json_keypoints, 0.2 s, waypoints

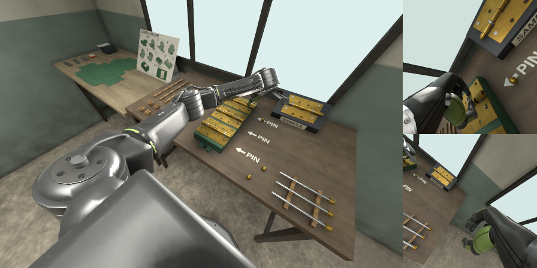R 396 -316 1118, 0 0 -100, 100 0 0, 22, tips 15 28 124, 23 65 125, 6 65 125, -10 40 66, -21 39 59. L 690 191 892, 1 39 -92, -100 1 0, 6, tips 18 -31 107, 18 -59 108, 7 -45 62, -10 -43 55, -22 -42 51. Base. Head 37 50. Camera 84 45 1319, 51 39 -77, 60 -80 0
{"right": {"points": [396.2, -316.0, 1237.7, 374.9, -315.8, 1117.8, 417.0, -315.8, 1117.7], "thumb": [15.1, 28.0, 124.4], "index": [23.5, 65.2, 124.9], "middle": [6.5, 64.9, 125.5], "ring": [-9.7, 40.5, 66.1], "little": [-21.2, 39.3, 59.5]}, "left": {"points": [688.8, 145.0, 1002.7, 676.6, 191.4, 892.0, 702.5, 191.2, 892.1], "thumb": [18.2, -31.2, 107.3], "index": [18.2, -59.1, 108.5], "middle": [6.6, -45.2, 62.5], "ring": [-9.9, -43.0, 55.5], "little": [-22.0, -41.6, 50.5]}, "base": [0.0, 0.0, 0.000], "head": [0.648, 0.871]}

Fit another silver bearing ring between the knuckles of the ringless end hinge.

{"right": {"points": [396.2, -316.2, 1237.7, 374.9, -315.9, 1117.8, 416.9, -315.9, 1117.7], "thumb": [15.2, 28.1, 124.4], "index": [23.5, 65.6, 124.7], "ring": [-9.8, 40.6, 65.9], "little": [-20.7, 39.5, 59.2]}, "left": {"points": [688.5, 146.4, 996.7, 680.4, 189.3, 884.5, 700.3, 188.2, 884.4], "thumb": [16.8, -40.2, 101.4], "index": [20.3, -46.7, 101.4], "middle": [6.6, -44.4, 63.0], "ring": [-10.0, -43.2, 55.3], "little": [-21.7, -41.5, 50.5]}, "base": [0.0, 0.2, 0.000]}
